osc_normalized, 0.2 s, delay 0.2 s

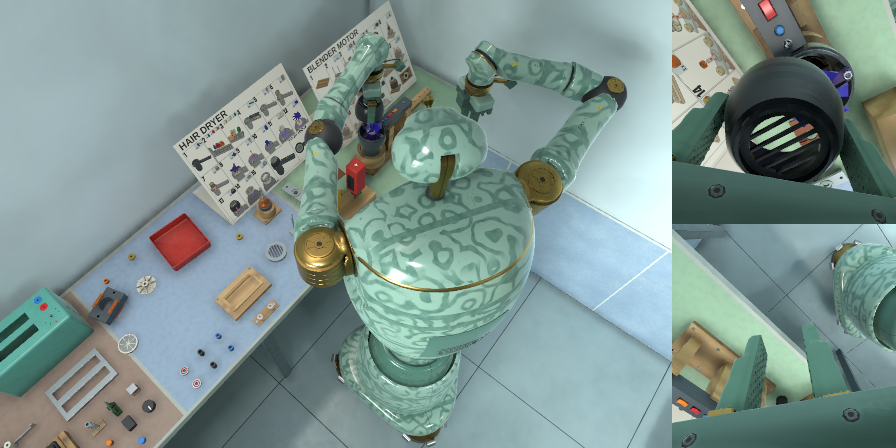R 400 -283 1046, 0 0 -100, -100 1 0, 30. L 577 -60 1010, 0 0 -100, -97 26 0, 86. Base. Camera -342 318 2029, 49 -13 -86, -32 -95 -4

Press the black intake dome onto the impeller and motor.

[0.000, 0.000, 0.000, 0.000, 0.000, 0.000, 0.45, -0.117, 0.003, -0.024, 0.000, 0.003, -0.014, -0.54, 0.000, 0.000, 0.000]
